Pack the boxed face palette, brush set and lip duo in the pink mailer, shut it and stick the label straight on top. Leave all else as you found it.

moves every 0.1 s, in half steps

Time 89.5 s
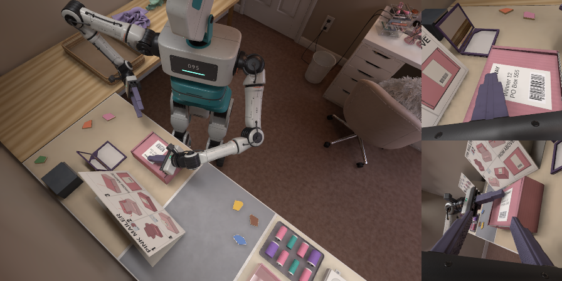C562 R426744413539521411471595510070e364664481 L440763361422557526531499595000e559730378

L528446480498500500500
L554442468500500502540
L570446459
L574450458500500502540
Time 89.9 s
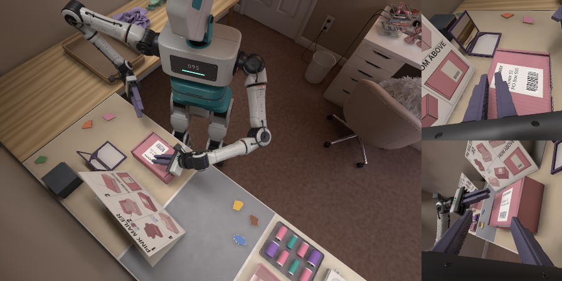C562 R426744413540521411471595510070e364664481 L450751355422557526531500595023e567725375

L574452458500500502537
L572456459500500502529
L558466467
L538476478
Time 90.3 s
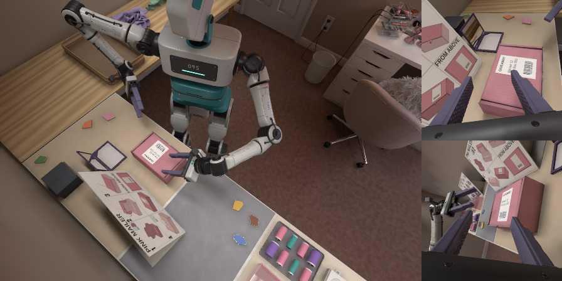C562 R426744413540521411471595510070e364664481 L466742346421555525531500595070e577720375

L518488489
hold
hold
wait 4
R500502500
